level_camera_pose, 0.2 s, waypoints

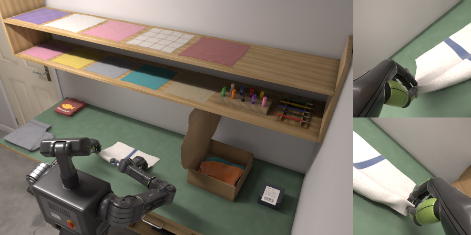R -224 1318 1313, 12 97 22, 41 -25 88, 2, tips 16 42 122, 21 60 125, 4 59 125, -13 54 122, -28 56 109. L -511 1315 1464, 14 96 23, -44 26 -86, 0, tips 16 -44 122, 21 -61 125, 4 -58 125, -13 -54 122, -28 -56 109. Base. Camera 1384, 0 58 82, 100 0 0
R444829578512597522541475588002t500500500i500500500m500500500r500500500l500500500 L372829616514596523456526414000t500500500i500500500m500500500r500500500l500500500 B500500500

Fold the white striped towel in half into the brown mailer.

R441832573510598517541480589000t501512495i499490496m500496498 L369831611511598518456521413000t500489495i499511496m500503499r500499500
